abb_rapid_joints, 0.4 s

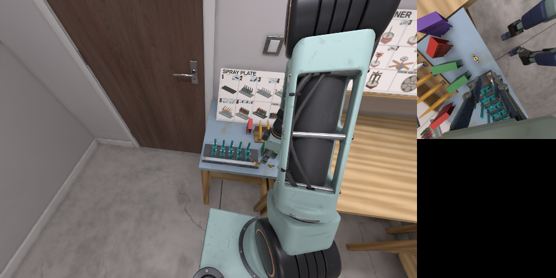R joints -19 31 -29 129 35 27 66, 394 -40 102, 0 1 -100, -97 24 0, 30. Torso joints 434. Base. Camera -9 149 741, 58 11 -81, 19 -98 0
MoveAbsJ [-19.3,31.5,-29.3,129.1,35.0,27.3,65.5], vmax, fine, tool0;
g_MoveTo 29.7;
Set_torso [434.3];
Set_base [0.0,0.0,0.0];

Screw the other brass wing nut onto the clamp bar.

MoveAbsJ [-6.7,35.8,-22.2,125.8,33.0,24.2,46.0], vmax, fine, tool0;
Set_base [0.0,-0.1,0.0];
